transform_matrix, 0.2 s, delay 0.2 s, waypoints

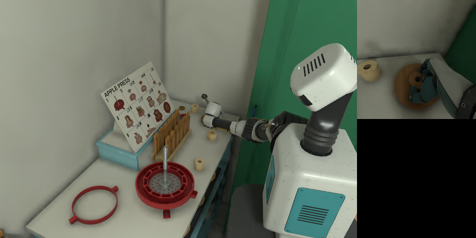R 327 -826 849, 39 -33 -86, -65 -76 1, 26, tips 18 20 108, 16 77 108, 6 44 66, -10 40 59, -21 39 54. Base. Camera 220 545 1727, 18 -82 -55, -97 -24 3
matrix: 0.659 -0.646 0.385 0.327 -0.554 -0.763 -0.333 -0.826 0.509 0.006 -0.861 0.849; gripper: 0.026; thumb: 0.018 0.020 0.108; index: 0.016 0.077 0.108; middle: 0.006 0.044 0.066; ring: -0.010 0.040 0.059; little: -0.021 0.039 0.054
base: 0.000 0.000 0.000

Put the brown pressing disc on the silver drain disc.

matrix: 0.663 -0.645 0.380 0.327 -0.553 -0.764 -0.331 -0.826 0.504 0.010 -0.864 0.859; gripper: 0.011; thumb: 0.019 0.045 0.097; index: 0.021 0.051 0.095; little: -0.018 0.037 0.057
base: 0.000 0.000 -0.001
